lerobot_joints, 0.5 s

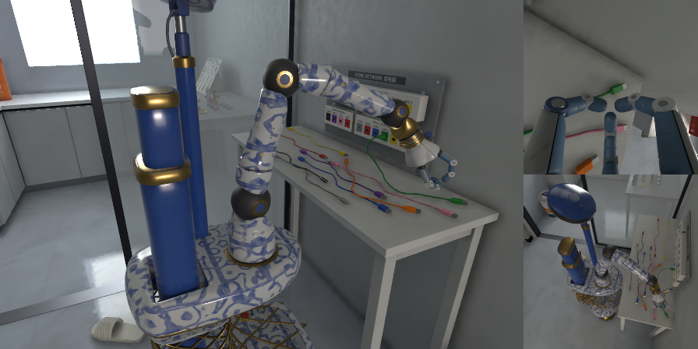R joints -8 10 -25 105 -16 31 90, 571 -190 54, 50 -36 -79, -17 -93 31, 13, tips 0 -15 133, 12 7 133, -13 7 133. Torso joints 261. Base. Camera -236 -756 443, 37 84 -39, 91 -40 -1
{"j1.pos": -7.8, "j2.pos": 9.6, "j3.pos": -25.0, "j4.pos": 105.0, "j5.pos": -15.5, "j6.pos": 31.1, "j7.pos": 89.9, "grip.pos": 9, "thumb_x.pos": 0.0, "thumb_y.pos": -14.6, "thumb_z.pos": 132.6, "index_x.pos": 12.5, "index_y.pos": 7.5, "index_z.pos": 132.7, "middle_x.pos": -12.6, "middle_y.pos": 6.9, "middle_z.pos": 132.7, "t1.pos": 261.4, "forward.pos": 0.0, "left.pos": 0.0, "turn_left.pos": 0.0}

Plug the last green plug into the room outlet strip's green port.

{"j1.pos": -5.2, "j2.pos": 14.1, "j3.pos": -24.4, "j4.pos": 102.9, "j5.pos": -12.4, "j6.pos": 28.6, "j7.pos": 87.6, "grip.pos": 14, "thumb_x.pos": 0.0, "thumb_y.pos": -17.6, "thumb_z.pos": 132.6, "index_x.pos": 15.0, "index_y.pos": 8.5, "index_z.pos": 132.7, "middle_x.pos": -15.1, "middle_y.pos": 8.9, "middle_z.pos": 132.7, "t1.pos": 261.4, "forward.pos": 0.1, "left.pos": 0.0, "turn_left.pos": 0.0}
